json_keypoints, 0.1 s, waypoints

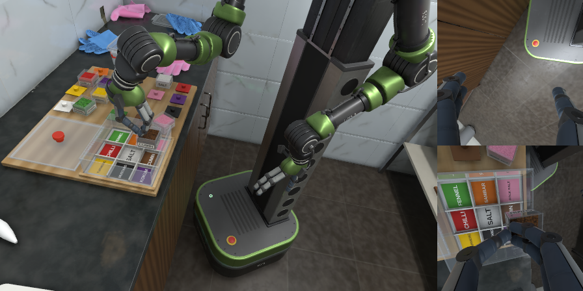R 515 48 997, -18 11 -98, -83 51 21, 0, tips 0 -7 144, 12 7 146, -12 7 146. L 122 222 787, 38 0 -93, -93 0 -38, 126, tips 0 75 145, 12 -74 147, -12 -74 147. Base. Camera 597 633 1537, -35 -61 -71, -91 39 12
{"right": {"points": [536.3, 35.1, 1114.1, 523.4, 42.9, 994.6, 506.8, 53.2, 998.8], "thumb": [0.0, -6.7, 144.2], "index": [11.5, 7.0, 145.8], "middle": [-11.5, 7.1, 145.7]}, "left": {"points": [76.9, 222.2, 898.2, 54.2, 222.3, 759.5, 189.6, 222.4, 814.4], "thumb": [0.0, 75.2, 145.4], "index": [11.5, -74.1, 146.5], "middle": [-11.5, -74.1, 146.5]}, "base": [0.0, 0.0, 0.000]}

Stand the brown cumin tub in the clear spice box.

{"right": {"points": [536.5, 35.7, 1083.9, 523.5, 43.4, 964.5, 506.9, 53.7, 968.6], "thumb": [0.0, 6.1, 137.6], "index": [11.5, -3.8, 141.0], "middle": [-11.5, -3.8, 141.0]}, "left": {"points": [75.9, 221.6, 898.3, 53.3, 221.7, 759.7, 188.7, 221.8, 814.6]}, "base": [0.0, 0.2, 0.001]}
